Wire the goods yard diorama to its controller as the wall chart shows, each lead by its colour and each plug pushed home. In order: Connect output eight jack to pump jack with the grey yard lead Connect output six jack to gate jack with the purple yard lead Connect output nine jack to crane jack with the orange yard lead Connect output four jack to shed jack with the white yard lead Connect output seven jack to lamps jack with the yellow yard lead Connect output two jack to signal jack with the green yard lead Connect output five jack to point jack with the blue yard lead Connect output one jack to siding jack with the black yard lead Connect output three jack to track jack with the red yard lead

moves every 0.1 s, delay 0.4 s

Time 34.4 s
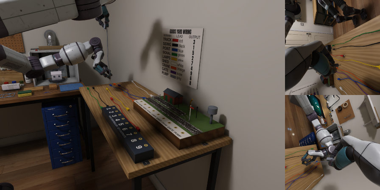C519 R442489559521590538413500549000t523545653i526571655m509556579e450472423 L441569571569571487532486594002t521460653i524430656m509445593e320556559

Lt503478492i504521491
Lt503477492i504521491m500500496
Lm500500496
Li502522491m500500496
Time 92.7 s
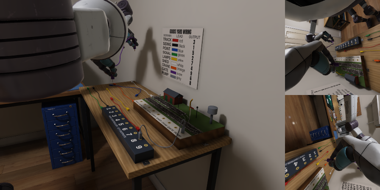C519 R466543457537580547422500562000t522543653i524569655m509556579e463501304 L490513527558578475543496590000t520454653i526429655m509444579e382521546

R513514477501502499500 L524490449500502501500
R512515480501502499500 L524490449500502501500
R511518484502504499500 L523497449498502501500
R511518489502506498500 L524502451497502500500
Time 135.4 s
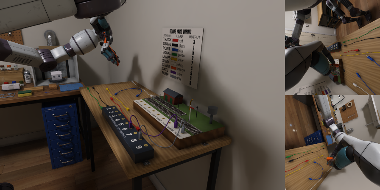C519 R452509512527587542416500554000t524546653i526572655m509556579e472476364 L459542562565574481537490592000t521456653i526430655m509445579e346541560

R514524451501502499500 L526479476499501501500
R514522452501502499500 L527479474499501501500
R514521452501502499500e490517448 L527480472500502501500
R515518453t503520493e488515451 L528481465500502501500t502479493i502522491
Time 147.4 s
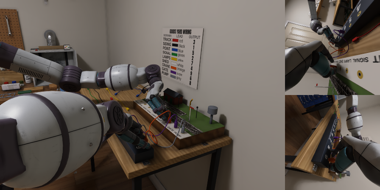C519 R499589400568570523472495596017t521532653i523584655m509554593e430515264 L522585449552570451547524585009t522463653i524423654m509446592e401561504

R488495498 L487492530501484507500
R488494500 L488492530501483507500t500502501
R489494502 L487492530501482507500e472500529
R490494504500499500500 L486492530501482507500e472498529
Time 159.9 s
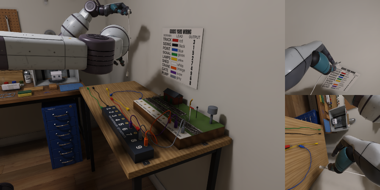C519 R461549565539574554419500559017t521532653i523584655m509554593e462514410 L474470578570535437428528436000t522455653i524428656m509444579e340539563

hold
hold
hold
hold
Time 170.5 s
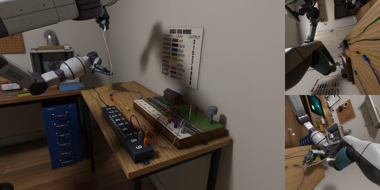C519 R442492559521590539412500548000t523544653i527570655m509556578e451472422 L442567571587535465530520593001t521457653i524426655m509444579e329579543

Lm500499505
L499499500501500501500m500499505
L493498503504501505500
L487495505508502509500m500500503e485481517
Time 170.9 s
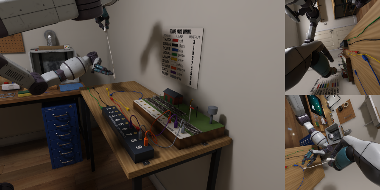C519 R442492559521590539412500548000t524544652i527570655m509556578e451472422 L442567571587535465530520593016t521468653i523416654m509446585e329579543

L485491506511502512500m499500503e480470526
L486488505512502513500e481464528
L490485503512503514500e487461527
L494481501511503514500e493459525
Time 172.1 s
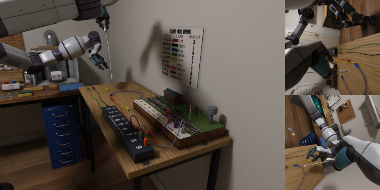C519 R442492559521590539412500548000t525544652i527570655m509556578e451472422 L433556573562575479532500595018t521469653i523415655m508446593e320549563

hold
hold
hold
hold
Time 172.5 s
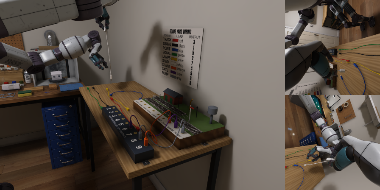C519 R442492559521590539412500548000t525544652i527570655m509556578e451473422 L433556574562575479532501595018t521469653i523415655m508446593e320549563

hold
hold
hold
hold
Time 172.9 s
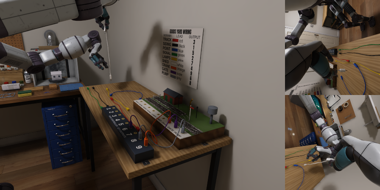C519 R442492559521590539412500548000t525544652i527570655m509556578e451473422 L433556574562575479532501595018t521469653i523415655m508446593e320549563

hold
hold
hold
hold
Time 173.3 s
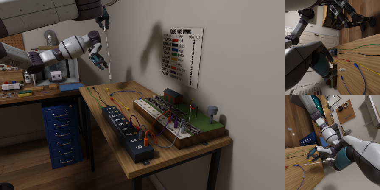C519 R442492559521590539412500548000t525544652i527570655m509556578e451473422 L433556574562575479532501595018t521469653i523415655m508446593e320549563

Rt504520494
L500502500
L501513499503495498500
L503524498505490495500
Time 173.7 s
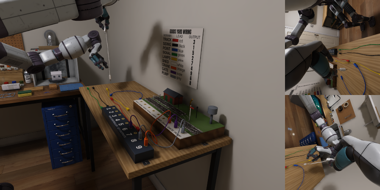C519 R442492559521590539412500548000t525544652i527570655m509556578e451473422 L433556574562575479532501595018t521469653i523415655m508446593e320549563

L504528497506489494500
L507525497506489495500
L512518497505492496500
L515510497503495497500
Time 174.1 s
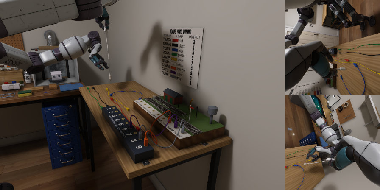C519 R442492559521590539412500548000t524544653i527570655m509556578e451473422 L434559574565575484527497596018t521469653i523415655m508446593e315552562

L515505497
L512502497
L506501499
hold
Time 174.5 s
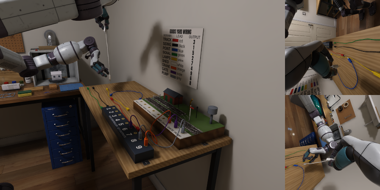C519 R441492559521590539412500548000t524544653i527570655m509556578e451473422 L438568573570571498514489598018t521469653i523415655m508446593e310556560

hold
hold
hold
L499501498t500498500i500502500
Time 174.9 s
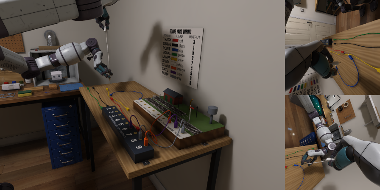C519 R442492559521590539412500548000t524544653i527570655m509556578e451473422 L442569573571570499513488598018t521469653i523415655m508446593e313557559

L498502497t500495500i501505500
Li501505500
Lt500496500i501506500
Lt500496500i501505500
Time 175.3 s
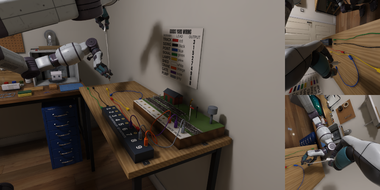C519 R442492559521590539412500548000t524544653i527570655m509556578e451473422 L442569572571570499513488598017t521468653i523416655m508446593e313557559

Lt500496500i500505500
Lt499496500i500505500
Lt499496500i500505500
Lt500496500i501505500
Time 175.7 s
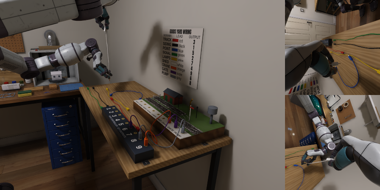C519 R441492559521590539412500548000t524544653i527570655m509556578e451473422 L442570572571570499513488598009t522463653i524422655m508446593e312557559

Lt500496500i501506500
Lt501500500i500502500
Lt501492498i501508497m501500498
Lt502484494i503516493m501501496
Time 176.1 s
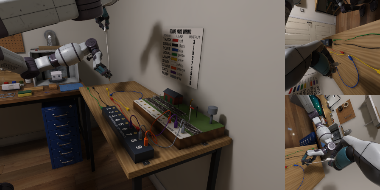C519 R442492559521590539412500548000t524544653i527570655m509556578e451473422 L442570572571570499513488598001t521459653i524428655m508446593e312557559

Lt503477492i504521491
Lm500500496
Lm500500496
Lm500500496
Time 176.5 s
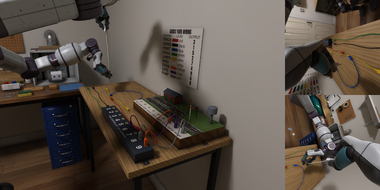C519 R442492559521590539412500548000t524544653i527570655m509556578e451473422 L442570572571570499513488598000t521458653i525430655m509446591e312557559

Lm500500496
R500501498 L501499500
R501508487e510497483 L504491500500501501500m500500496
R503517474501501499500e521500466 L508483500500502501500
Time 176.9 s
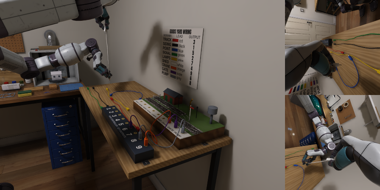C519 R442492559521590539412500548000t524544653i527570655m509556578e451473422 L442570572571570499513488598000t521456653i525431654m509446586e312557559

R505523461502502499500e528506455 L512475499500502501500m500500497
R506528455502502500500e529512449 L514472498500503502500m500499498
R506530453502502500500 L516470499500503502500
R505529454502501499500 L516469500499503501500
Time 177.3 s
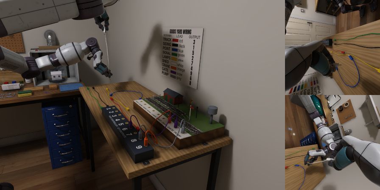C519 R442495554523589539413501549000t524544653i527570655m509556578e455472415 L443566572571571498514488598000t520456653i525431654m509446582e315556560

R505531454501501499500e520516449 L516472498499504501500t505479492m500499498
R506530454501502499500e516514449 L517470498500504502500
R506529453501502500500e513513449 L518470497500504502500
R507529453501502500500e510513450 L519470496499504502500
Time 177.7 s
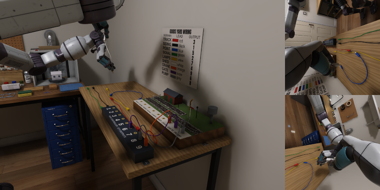C519 R445507535525587541414501552000t524544653i527570655m509556578e467478393 L449554571569572494519490598000t520456653i525431654m509445580e327551561

R508529453502502499500e508516449 L521470494499504502500
R509529454502502499500e505516448 L522470493500504502500e533477497
R509530454501503499500t503520493e503516449 L524472491500504502500e529470499
R510526455502503498500e500514449 L526468488500504501500e529466498
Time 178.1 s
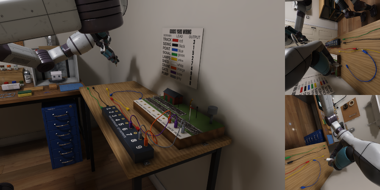C519 R447520515528586542416501555000t524544653i527570655m509556578e473483371 L457541570567574489525492596000t521456652i525431654m509445578e341543561

R511526454502503499500e498516449 L526472478499505502500t503480493i503521492e531474493
R512522456502502499500e495515451 L527473468499505502500e528475493
R513520460502502499500e493513456 L526474461500504502500e525478492
R512518464501502499500 L524477458500503501500e525487489
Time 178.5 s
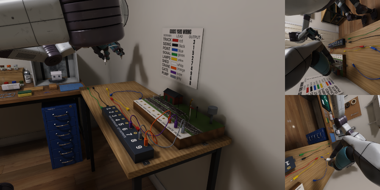C519 R452532496532584544419501558000t524544653i527570655m509556578e474490348 L467529566564575484532493595000t521456652i526431654m509445578e355531560

R512514469501502499500 L523480456499503501500e527492486
R511515472501502499500 L522482455499503501500e527492486
R511514474501502499500 L522483454499504501500e526493484
R512513475501502499500 L522484452499504501500e527492483
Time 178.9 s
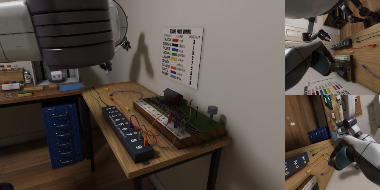C519 R457540479535581546421500561000t524544653i527570655m509556578e471496328 L478518550560577479538495592000t520456652i527431655m509445578e367523556

R511513477501502499500 L522486451499503501500
R510514479502502499500 L521488451499503501500
R511514482502502498500 L522490452499504501500
R511515485502503498500 L522492452499504501500
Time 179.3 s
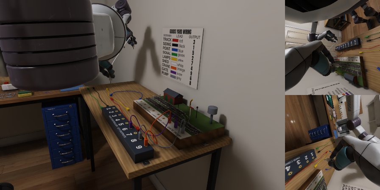C519 R462546467538580547422500563000t524544653i527570655m509556578e468500315 L488511531557578475543497590000t519456652i527431655m509445578e379519549

R509517489502505498500 L523499452498503501500e524497478
R508519492502507498500 L523506454497502500500e520502480
R507519495502509499500 L520520459496501499500e514514483
R506517497502510499500 L517533465496500499500e507526486
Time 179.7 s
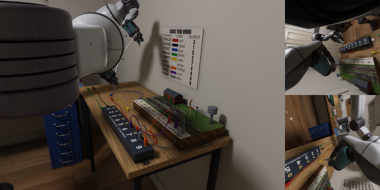C519 R467552459542578548425500566000t524544653i527570655m509556578e464504306 L497506509554579471548499588000t519456652i527431655m509445578e391517540

R505515498502510498500 L515542471496499498500e503532489
R504513498502509498500 L513546474496500498500e500533490
R503512499502508499500 L511547476496500499500e499531491
R503512499501508499500 L511549476496499499500e499532490
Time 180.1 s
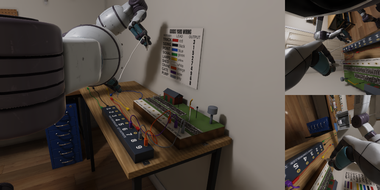C519 R471560457549575544433499574000t524544653i527570655m509556578e462507303 L506514491554578467549503587000t519456652i527431655m509445578e397521532

R503512499501507499500 L511550477496499499500e498532489
R503510499502507499500 L510549478496500499500
R503511499502508499500e498514499 L509549479497500499500
R502512499502508498500e498515501 L510549478497499499500
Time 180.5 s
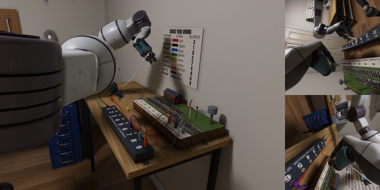C519 R472566456555574539443498582000t524544653i527570655m509556578e462511302 L512534480555575463548507587000t519456652i527431655m509445578e398535528

R502511500502509498500 L511548478497499498500
R502512501502510498500 L511547477496500498500
R503514502502510498500 L511541476497500499500
R502514502502511498500 L511535477498499499500
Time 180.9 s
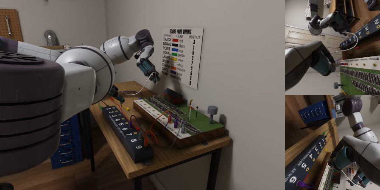C519 R474570455560572535453497588000t524544653i527570655m509556578e461517302 L517555471556572460548511587000t519456652i527431655m509445578e398547521

R502512501502509499500 L509527479
R501511501502506499500 L507521482e505506489
R501509502501503499500 L507514485500500500500e505501491
R500508502 L506511489
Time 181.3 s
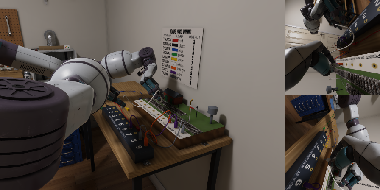C519 R476576456566570527466495594000t524544653i527570655m509556578e460527304 L522573461557570457548514587000t519456652i527431655m509445578e399556513

R500505501 L503506494
hold
R500500500
hold
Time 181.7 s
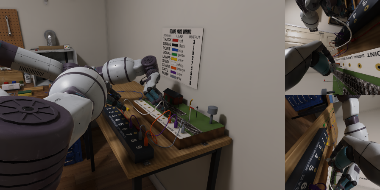C519 R476579456568569524472494596000t524544653i527570655m509556578e460532305 L525580454558569457548514587000t519456652i527431655m509445578e401558508

L500500500
hold
L500500500499500501500
R499503500501500500500 L500500500496500503500
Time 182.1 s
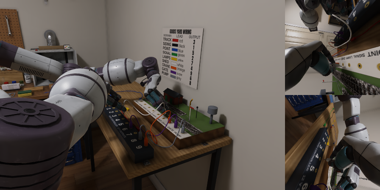C519 R476580456568569524472494596000t524544653i527570655m509556578e460533305 L525580454558569457548514587000t519456652i527431655m509445578e401558508

R498506499 L500500500493500505500
R498507499501500501500 L501500500491500506500
R498506500 L501500500492500506500
R499506500 L500502500495500504500
R500505500500500501500 L500503500
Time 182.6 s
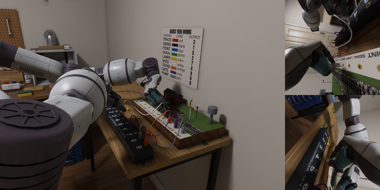C519 R476581456568569525472493596000t524544653i527570655m509556578e459534305 L525580454555569453547521586000t519456652i527431655m509445578e402558506

R500504500 L500505500
R500505500 L500506500
R500506500 L500506500
R501505500 L500505500
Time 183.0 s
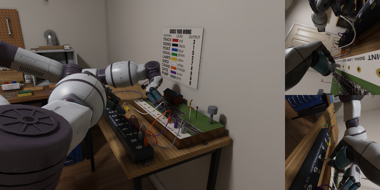C519 R475584456567570525472492596000t524544653i527570655m509556578e459535305 L525581453551568447546530584000t519456652i527431655m509445578e403558504

R500503499
hold
hold
R501502500
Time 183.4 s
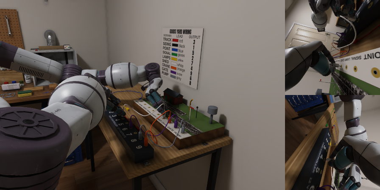C519 R475586456567570525472492596000t524544653i527570655m509556578e458536305 L525583453551568447546530584000t519456652i527431655m509445578e403558503

R501502500500500500500
hold
hold
Rt505528489i503470486 L501502501499500501500t506471489i503529486m500500501
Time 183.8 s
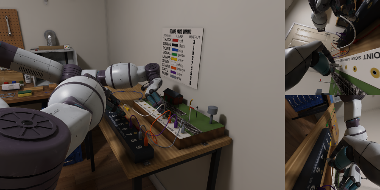C519 R475586456567570525472492596000t524544653i527570655m509556578e458536305 L525583453551568447546530584000t519456652i527431655m509445578e403558503

R500502500500500499500t505530487i504469484 L502502502498500501500t506469488i503531485
Rt506532487i505467484 L501502501498500501500i504531484
Ri505467484 Lt507469487i505532484
R501502500 L501502500
R501503500
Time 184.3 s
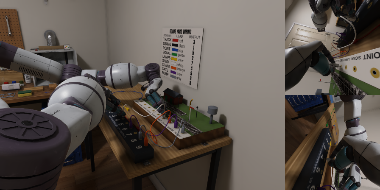C519 R475586456567569526472492596000t524544653i527570655m509556578e458537305 L525583454551568447546531583000t518455652i526431655m509445579e404558503

R502505499 L501504501
R502507499 L502506501
R502508499 L502508501
R502508499 L502509501
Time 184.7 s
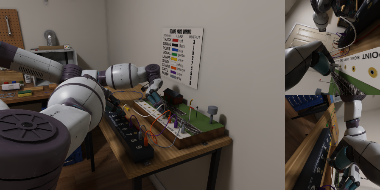C519 R475586456568569526472492596000t523544653i524569655m509556578e458537304 L525584454550567446546533583000t517455652i524431655m509445579e404558502

R502510499 L502509501
R503511499 L503511501
R504512499 L503511502
R504512499 L503512502
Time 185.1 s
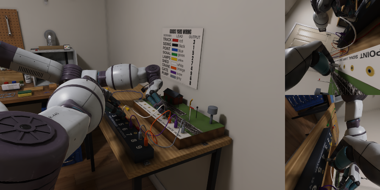C519 R475587456568569526472492596000t523544653i524569655m509556578e457538304 L525585454550567446546533583000t517455652i524431655m509445579e404558502

hold
hold
hold
hold
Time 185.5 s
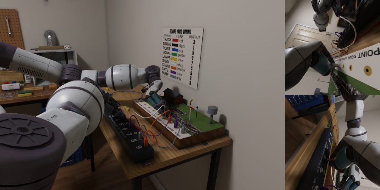C519 R475589456568568526471492595000t522545653i524570655m509556578e457539304 L525586454550567445546533583000t515454651i524430655m509444579e404558501

L504508501
R504508500 L504507501
R503504501 L502504500
R502500502e504494503 L501500499
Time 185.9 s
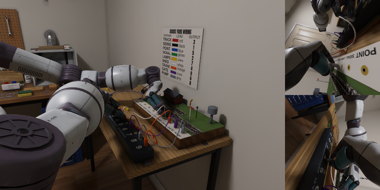C519 R475589456568568526471492595000t522545653i524570655m509556578e457539304 L524586454550567445546533583000t514453651i524430655m509444579e404559501

R502498502e503494503 L501498499
R501497501 L501497499
hold
hold
R501502501 L501501499
